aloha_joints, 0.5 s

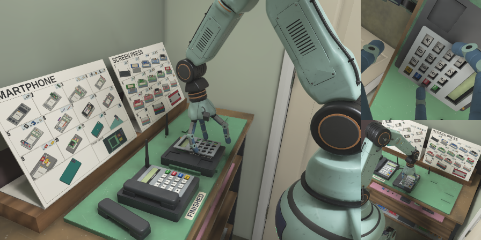R joints 23 23 116 -3 51 -17, 316 -165 79, -29 3 -96, 95 -7 -29, 106, tips 0 -67 147, 51 29 148, -49 28 148. Torso joints 282. Base. Camera 150 642 526, 29 -86 -41, -95 -32 2
[0.401, 0.404, 2.019, -0.052, 0.882, -0.294, 0.74, 0.000, -0.067, 0.147, 0.051, 0.029, 0.148, -0.049, 0.028, 0.148, 0.282, 0.000, 0.000, 0.000]

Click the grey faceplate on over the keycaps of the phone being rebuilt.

[0.398, 0.414, 2.017, -0.059, 0.877, -0.276, 0.64, 0.000, -0.067, 0.147, 0.040, 0.028, 0.148, -0.037, 0.027, 0.148, 0.282, 0.000, 0.000, 0.000]
